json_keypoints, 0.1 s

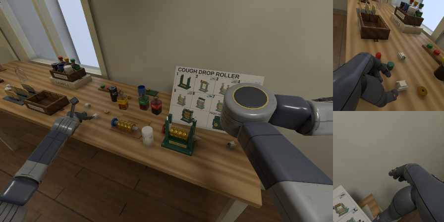R 535 -485 312, 76 30 -57, 37 -93 0, 96, tips 15 -12 123, 21 106 124, 4 106 125, -13 107 122, -28 104 102. L 715 445 54, 72 -29 -63, -37 -93 0, 18, tips 16 -24 124, 16 -70 126, 7 -43 74, -10 -40 66, -21 -39 59. Base. Camera 120 4 582, 78 3 -63, 4 -100 0
{"right": {"points": [443.8, -521.7, 381.0, 514.1, -431.5, 312.7, 556.5, -539.4, 312.2], "thumb": [15.0, -12.1, 123.0], "index": [21.1, 105.7, 124.2], "middle": [4.0, 106.4, 125.3], "ring": [-12.5, 106.7, 121.6], "little": [-28.1, 104.4, 102.2]}, "left": {"points": [628.6, 479.2, 129.9, 708.4, 427.4, 54.4, 722.2, 462.5, 54.4], "thumb": [15.5, -23.8, 124.0], "index": [15.5, -69.7, 125.5], "middle": [6.6, -43.3, 74.2], "ring": [-9.6, -39.8, 66.1], "little": [-21.2, -39.4, 59.5]}, "base": [0.0, 0.0, 0.000]}

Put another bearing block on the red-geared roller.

{"right": {"points": [443.5, -522.1, 380.8, 513.9, -431.8, 312.6, 556.3, -539.8, 312.0], "thumb": [14.9, -12.0, 123.1], "index": [21.1, 105.6, 124.3], "ring": [-12.6, 106.7, 121.6]}, "left": {"points": [631.5, 484.6, 127.9, 711.3, 433.2, 52.2, 725.1, 468.3, 52.2], "thumb": [16.0, -24.1, 124.0], "index": [15.5, -69.5, 125.5], "middle": [6.6, -43.2, 74.1], "ring": [-9.6, -39.8, 66.2], "little": [-20.7, -39.5, 59.6]}, "base": [0.0, 0.1, 0.000]}
